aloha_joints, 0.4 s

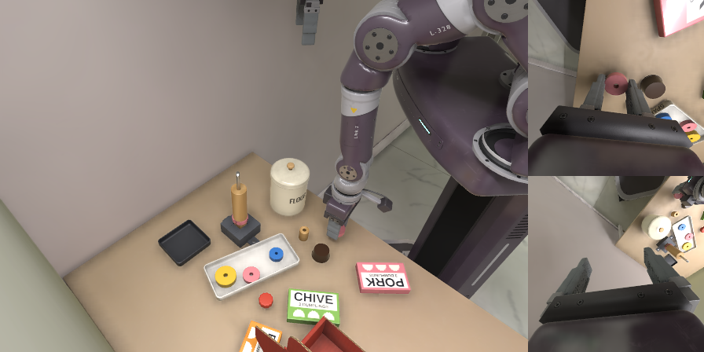R joints 12 -1 16 124 0 41 -12, 333 -246 406, 0 0 -100, 0 100 0, 94. L joints -34 41 72 74 1 -7 -5, 259 53 35, 0 0 -100, 63 78 0, 39. Torso joints 733. Base. Camera 488 588 783, -5 -69 -72, -100 6 1
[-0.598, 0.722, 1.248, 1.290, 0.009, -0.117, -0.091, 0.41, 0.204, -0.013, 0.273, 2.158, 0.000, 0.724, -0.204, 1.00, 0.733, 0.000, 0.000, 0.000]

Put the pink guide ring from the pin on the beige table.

[-0.600, 0.817, 1.240, 1.219, 0.000, -0.140, -0.085, 0.35, 0.205, -0.011, 0.273, 2.156, 0.000, 0.725, -0.205, 1.00, 0.733, 0.000, 0.000, 0.000]
